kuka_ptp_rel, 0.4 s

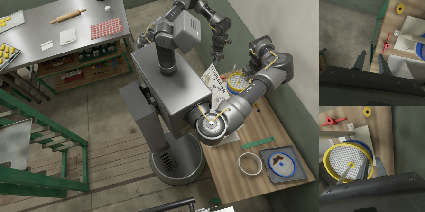R joints 93 -7 -118 64 -65 15 88, 587 -7 140, 0 0 -100, 97 -25 0, 22. L joints 98 28 -124 104 -59 0 -31, 511 229 132, 0 0 -100, -26 -97 0, 36. Torso joints 880. Base. Camera -109 -432 1154, 10 48 -87, 87 -46 -15

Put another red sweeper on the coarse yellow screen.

R: PTP_REL {A1 1.35, A2 0.41, A3 0.93, A4 1.18, A5 -0.99, A6 0.45, A7 0.43}
L: PTP_REL {A1 -0.82, A2 -1.45, A3 0.34, A4 -0.46, A5 0.04, A6 -0.43, A7 1.08}
